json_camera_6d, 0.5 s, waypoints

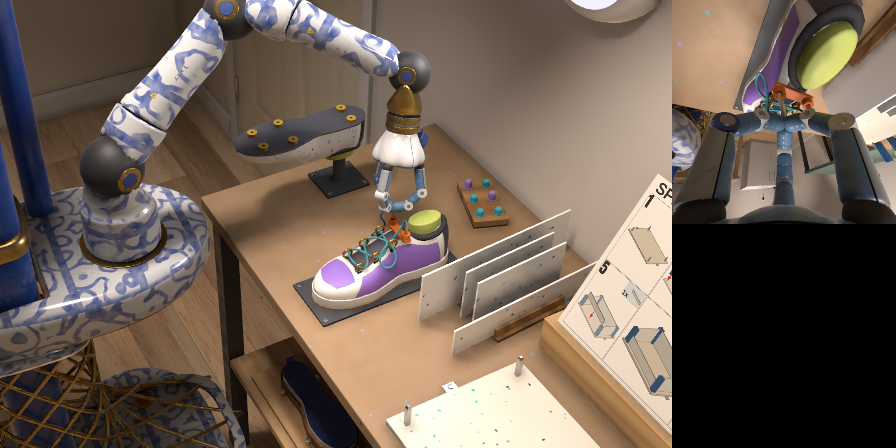R 99 -25 1838, -11 93 34, 49 35 -80, 0, tips 0 -7 134, 7 5 133, -7 5 134. Base. Camera 1313, 2 -76 -65
{"arm": {"position": [0.099, -0.025, 1.838], "rotation": [0.864, -0.084, 0.497, 0.492, 0.351, -0.797], "gripper": 0.000, "thumb": [0.000, -0.007, 0.134], "index": [0.007, 0.005, 0.133], "middle": [-0.007, 0.005, 0.134]}, "base": [0.000, 0.000, 0.000]}

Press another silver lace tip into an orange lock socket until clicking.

{"arm": {"position": [0.100, -0.024, 1.844], "rotation": [0.873, -0.223, 0.433, 0.484, 0.491, -0.724], "gripper": 0.000, "thumb": [0.000, -0.003, 0.131], "index": [0.002, 0.000, 0.130], "middle": [-0.002, 0.001, 0.130]}, "base": [0.000, 0.000, 0.000]}
